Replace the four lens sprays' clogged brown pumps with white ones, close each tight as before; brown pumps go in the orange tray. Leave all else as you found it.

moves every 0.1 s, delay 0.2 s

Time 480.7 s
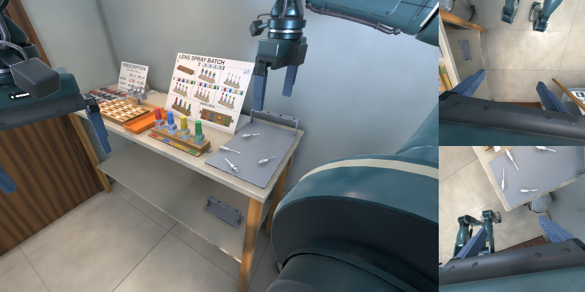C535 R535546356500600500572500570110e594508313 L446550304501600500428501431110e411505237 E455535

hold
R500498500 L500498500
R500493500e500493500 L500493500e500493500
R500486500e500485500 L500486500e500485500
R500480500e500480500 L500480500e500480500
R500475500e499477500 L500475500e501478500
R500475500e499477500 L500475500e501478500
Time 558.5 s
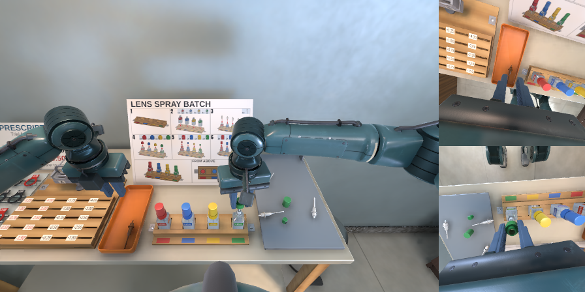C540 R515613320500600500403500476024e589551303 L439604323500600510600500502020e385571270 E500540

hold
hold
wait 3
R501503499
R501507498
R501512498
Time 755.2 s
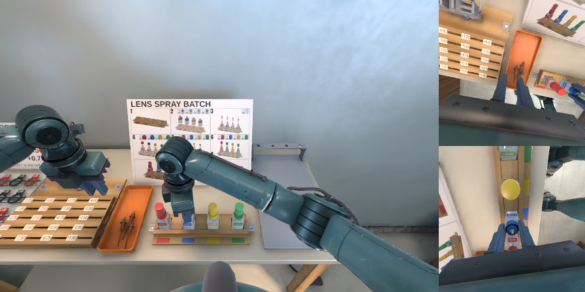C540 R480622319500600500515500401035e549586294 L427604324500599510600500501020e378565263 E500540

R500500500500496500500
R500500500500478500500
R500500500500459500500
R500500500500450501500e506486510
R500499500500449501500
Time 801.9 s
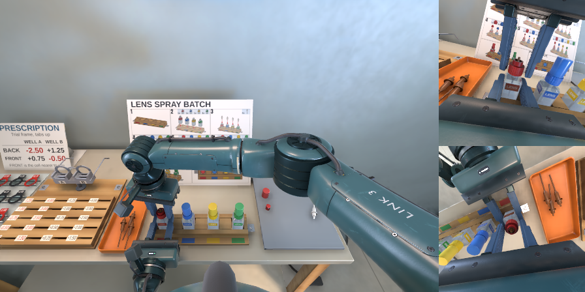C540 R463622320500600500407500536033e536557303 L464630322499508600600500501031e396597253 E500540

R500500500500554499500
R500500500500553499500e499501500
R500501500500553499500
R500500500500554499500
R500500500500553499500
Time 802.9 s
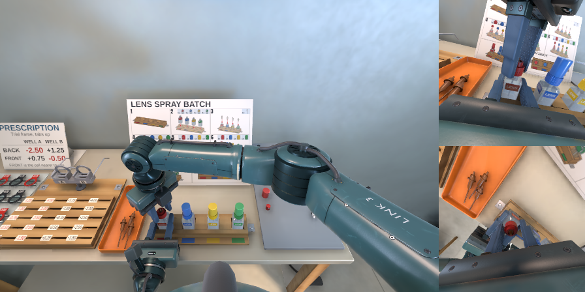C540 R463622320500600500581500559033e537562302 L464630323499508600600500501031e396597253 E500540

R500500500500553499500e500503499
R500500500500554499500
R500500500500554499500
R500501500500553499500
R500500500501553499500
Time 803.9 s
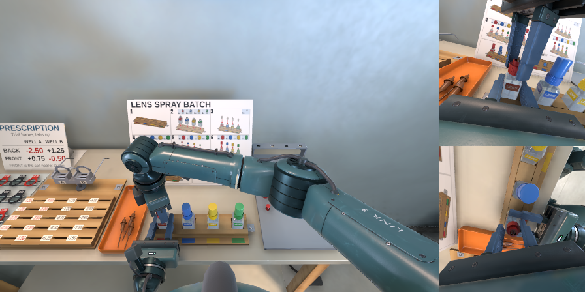C540 R463623320500600500537500407033e536569300 L464630322499508600600500501031e396597253 E500540

hold
R500500500500499500483
hold
R500500500500500500500
hold
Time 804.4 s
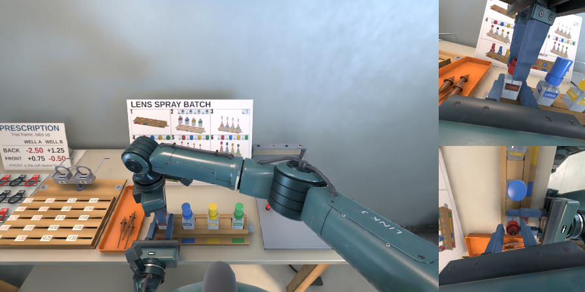C540 R463623319500600500529499404025e536569300 L464630323499508600600500502031e396597253 E500540

hold
hold
R500500501500477500500
R500500501500455501500
R500500501500448501500e502491504
R500500501500446501500
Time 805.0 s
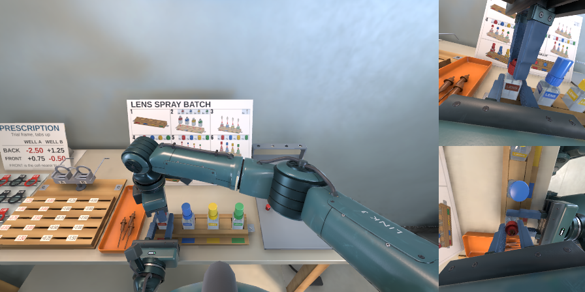C540 R463623319500600500550499414025e536568300 L464630323499508600600500501031e396597253 E500540

R500500501500447501500
R500500501500447502500
R500500500500447502500e501493503
R500500500500447501500
R500500500500447501500
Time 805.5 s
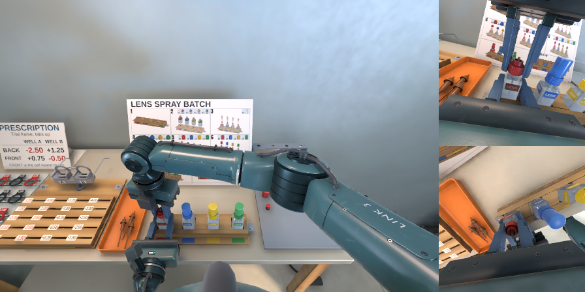C540 R463622320500600500600500508024e537564302 L464630323499508600600501501031e396597253 E500540

R500499501500447501500e501493502
R500499501500447501500
R500499501500447501500
R500499501500446501500
R501499501500446501500e502494502
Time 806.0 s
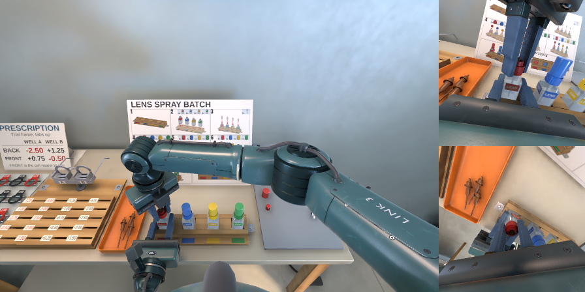C540 R463623320500600500555500584024e537561303 L465630323499509600600500501031e396597253 E500540

R501499501500447501500
R501499501500447501500
R500499501500447501500e500495501
R500499501500447501500
R501499502500447501500
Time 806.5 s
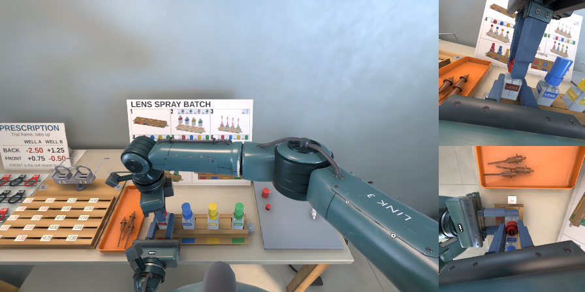C540 R463622319500600500448500585024e537559303 L464630323499509600600500501031e396597253 E500540

R501499502500447501500e499493502
R501499502500447501500
R500499502501449501500
R500499502501458501500
R500499502501470501510
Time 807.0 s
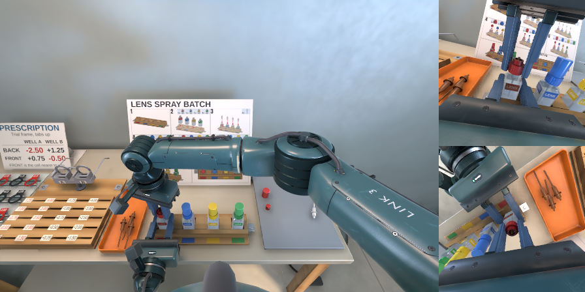C540 R463622319500600499400500501024e536556304 L464630323499509600600500501031e396597253 E500540

R500499502500484501509
hold
hold
R500500500500504500500
R500500500500522500500
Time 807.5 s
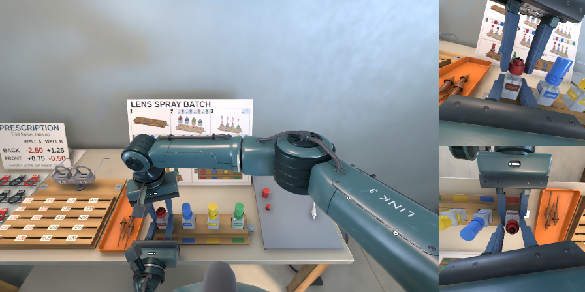C540 R463622320500600500404500473033e537556304 L464630322499508600600500501031e396597253 E500540

R500501500500542499500e500499500
R500501500500551499500
R499500500500553499500
R500500499500553499500
R500500500500553498500
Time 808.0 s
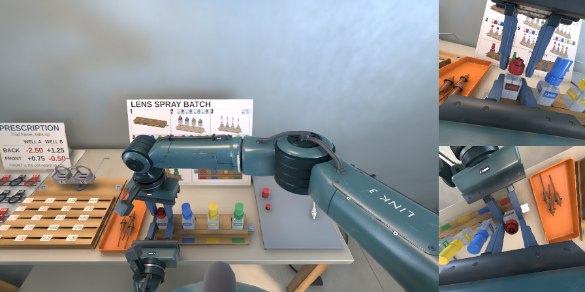C540 R463622320499600500410500544033e537557304 L464630322499508600600500501031e396597253 E500540

R500500500500553499500e499500500
R500500500500553499500
R500500500500553499500
R500500500500553499500
R500500500500553499500
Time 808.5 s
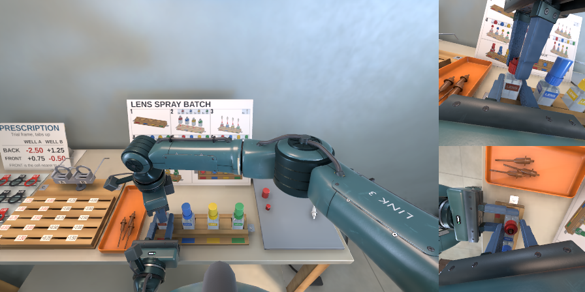C540 R463622320500600500490500600033e537559303 L464630322499508600600500501031e396597253 E500540

R500500500500552499500
R501500500500553499500e501504499
R500500500500553499500
R500501500500553499500
R500501500500552499500e500504499
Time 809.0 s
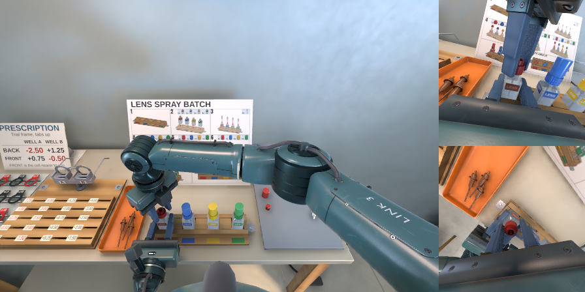C540 R463622320500600500573500568033e537562302 L464630322499508600600500501031e396597253 E500540

R500500500500553499500
R500500500500554499500
R500500500500553500500
R500500500500550500500e501504499
R500500500500541499500
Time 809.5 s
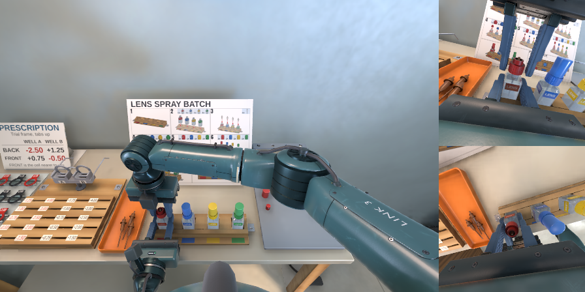C540 R463622320500600500594500465033e537565301 L464629322499508600600500501031e396597253 E500540

R500500500500530499500
R500500500500516500500
R500500500
hold
R500500500500500500482
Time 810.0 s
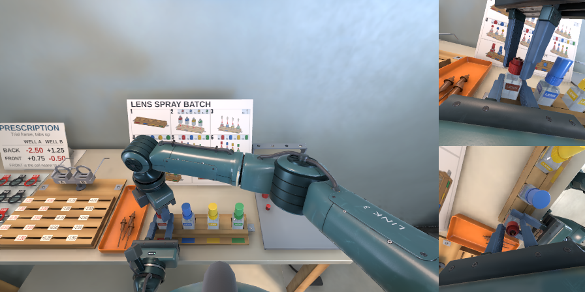C540 R463622320500600500567500426033e537567301 L464630322499508600600500501031e396597253 E500540

hold
hold
hold
hold
hold
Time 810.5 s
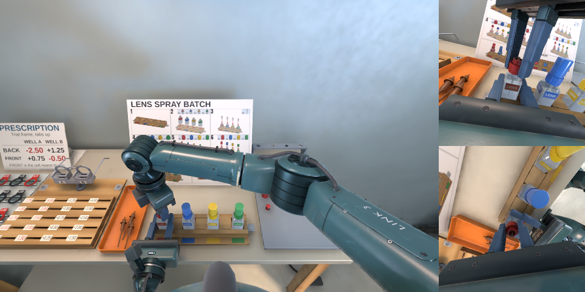C540 R463622320500600500567500426024e537567301 L464630323498508600600500502031e396597253 E500540

R500500500500479500500
R500500500500458501500
R499500500500451501500e500493502
R500500500500451501500
R500500500500451501500
R500500500500451501500e501494502
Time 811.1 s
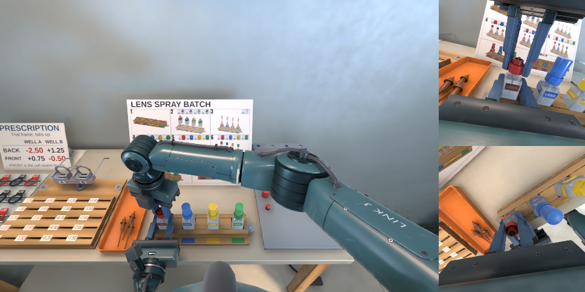C540 R463622320500600500599500486024e537564302 L464630322499508600600500501031e396597253 E500540

R500500500500451501500
R500500500500452501500
R500499500500452501500e501493502
R501499500500451501500
R501500500500451501500
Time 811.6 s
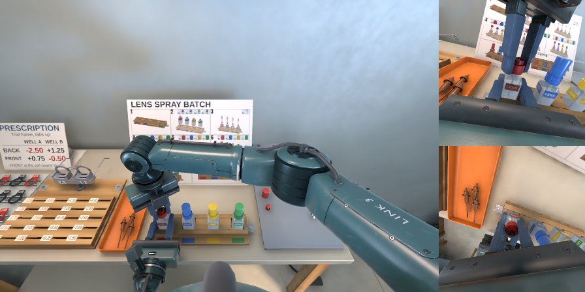C540 R463622320500600500570500571024e537561303 L465630322499508600600501501031e396597253 E500540

R501500501500451500500
R501499501500452500500
R501499501500451501500e500492503
R501499501500451501500
R501499501500451500500
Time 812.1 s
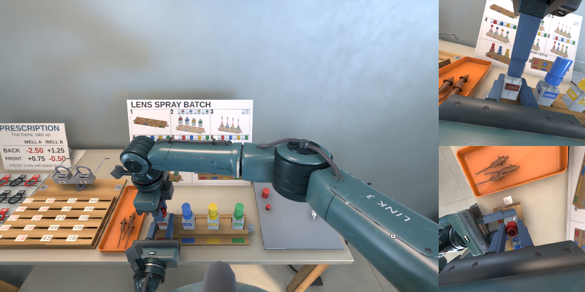C540 R463622319500600501484499599024e537559303 L465630323499509600600500501031e396597253 E500540

R501499502500451500500
R501499502500451501500
R501498502500449501500e501495501
R501498502500448501500
R500498502500447501500
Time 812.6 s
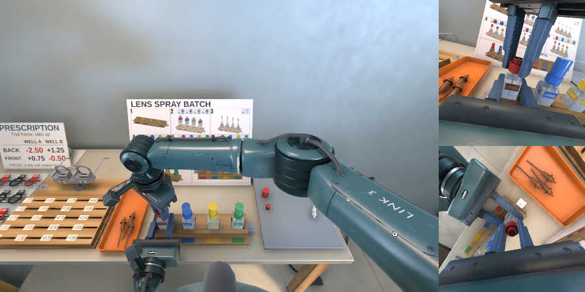C540 R463622319500600500410500544024e537557304 L464630323499509600600500501031e396597253 E500540

R500498503501451501500
R500498502501470501500e501493502
R501498502501489500500
R500499502
hold
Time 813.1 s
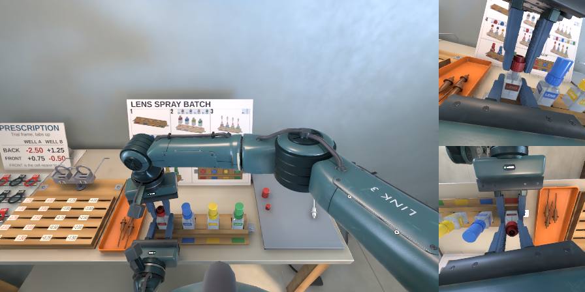C540 R463620319500600500403500477024e537554304 L464629323499509600600500501031e396597253 E500540

R500499502500502501500
R500494501500504500500
R500487501500507500500
R500477501500516500500
R501469500500524500500
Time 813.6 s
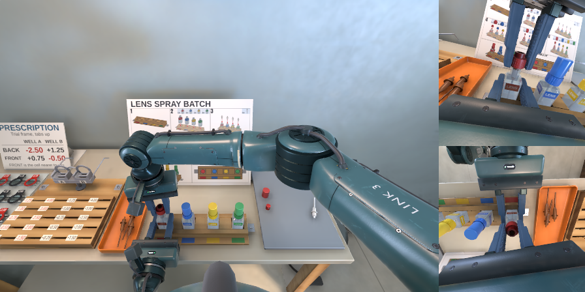C540 R463618320500600500402500482024e537553304 L464629322499508600600500501031e396597253 E500540

R507467500500527499500
R515471500500529499500
R524482501500533499500
R534493502499538499500
R548498502499544499500
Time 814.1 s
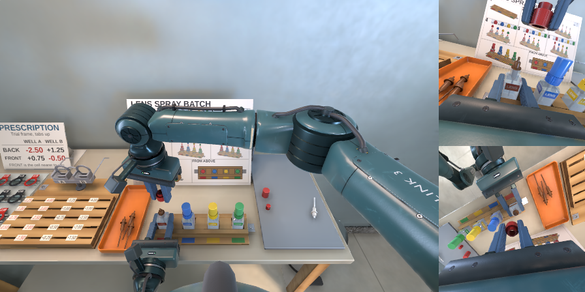C540 R471602320500600501409500542024e545547307 L464629322499508600600500501031e396597253 E500540

R558500502500549499500e559500503
R562500502500550499500e562500498
R563501502499551499500e561500493
R564501502499552499500
R564500503499552499500
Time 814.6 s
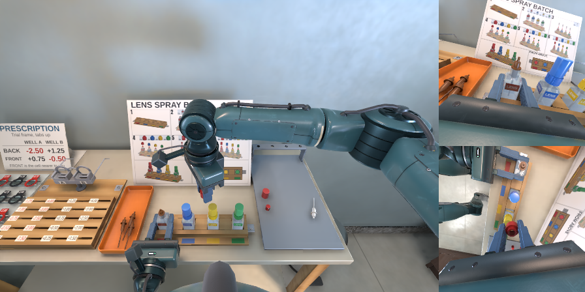C540 R504603322500600501481499598024e575548307 L464630322499508600600500501031e396597253 E500540

R560502502499552499500
R555506502499551499500
R547512502500551499500
R537519502500549499500e528506481
R528533501499549499500e518512485
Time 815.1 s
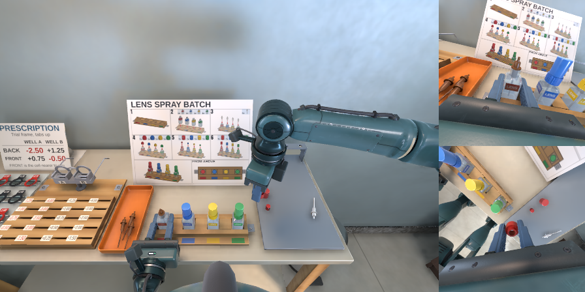C540 R531605323499600500564500577024e603550296 L464630322499508600600500501031e396597253 E500540

R520546501499547499500e511519488
R511551501500541499500e503524492
R503548500501532499500
R500540499501518500500
R500531500
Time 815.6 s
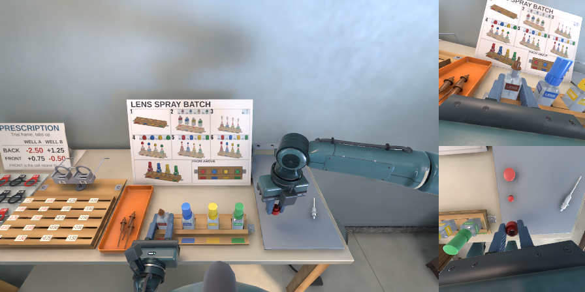C540 R541629323500600500600500507024e608560290 L464630322499508600600500501031e396597253 E500540

R500521500
R500513500500500500500
R500506500
hold
hold
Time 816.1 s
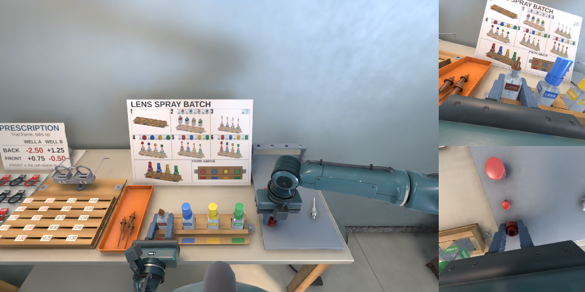C540 R541639323500600500600500502024e606565289 L464630323499508600600500501031e396597253 E500540

R500500500500500500511 L500500500500500500511
hold
hold
hold
hold
hold
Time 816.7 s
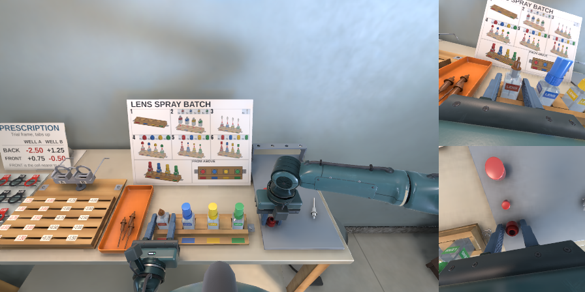C540 R541639323500600500600500502035e606565289 L464630322499508600600500501042e396597253 E500540

R500497500 L500497500
R500491500 L500493499
R501484501500494500500 L500486498
R504479501501482500500 L500477496
R509478501501470500500e508483499 L500476496
R514481501501461499500e511481497 L501482497
R516487502502456499495e512485494 L500490499500500500460
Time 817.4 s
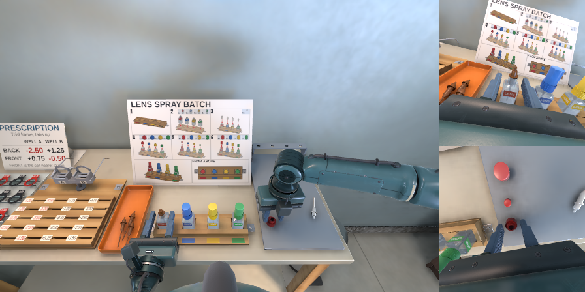C540 R542632323500600501598499521035e609560289 L464622321499508600600500501042e394595253 E500540

R515493502502454498500e510489494 L500496500500500500460
R514496501501454498500e510491493 L500499500501500500461
R516497501501453497500e509491493
R517498502501453497500
R519500502501454497500
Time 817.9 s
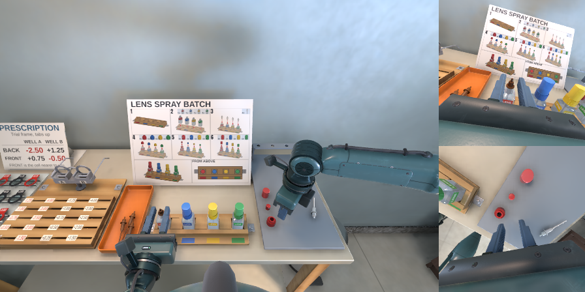C540 R552626324502600506540494591030e615553285 L464618321499508600600500501012e393594253 E500540

R522500503501453497500
R524501503501453496500
R524502502501454495500e511492488
R525502502501453495500e510491488
R524502503500456495500e511492487
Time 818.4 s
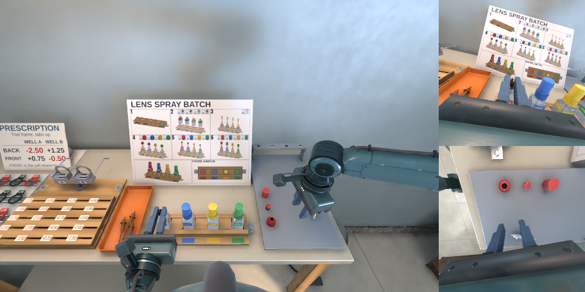C540 R564626326504599510454493589030e621550278 L464618321499508600600500501009e393594253 E500540

R521502502500460495500e509496488
R517502502500468496500e507495491
R511501501500479497500e504498494
R506500501500489498500e502499497
hold
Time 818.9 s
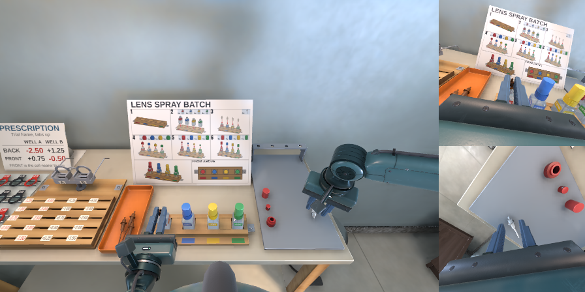C540 R574627327505599513410499544030e626547273 L464618321499507600600500501009e393594253 E500540

hold
R500500500500500500500
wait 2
R499505500 L500493500
R499511500500499500500 L500484500
R499518500 L500470500
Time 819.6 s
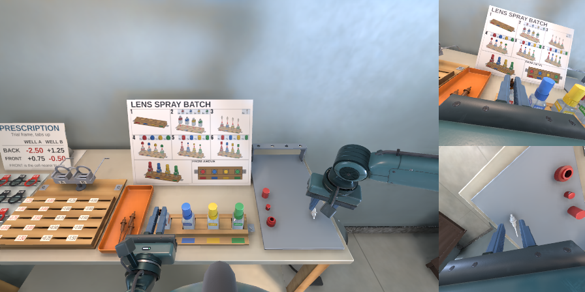C540 R575628327506599513408500538030e626547273 L464617321499508600600500501009e393594253 E500540

R500522500500499500500 L500458500499499500500
R500520500 L499454500497497500500e499494512
R500514499500499500470 L497458501493493499500
R500507500 L489473506485486498500
R500502500 L479490509478481496500
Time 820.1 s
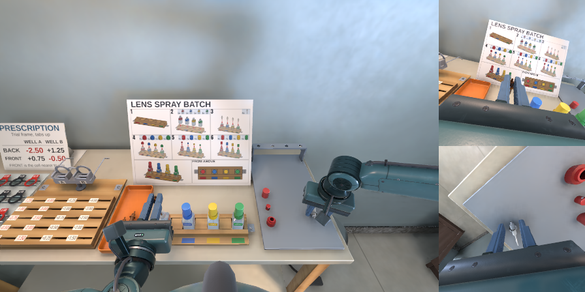C540 R574638327505599513407500536029e624551275 L464596321493514599600500507009e392591257 E500540

L470506514472480494500
L463516517469482492500
L461520518469488490500
L464521518468495488500
L471522514468504488500
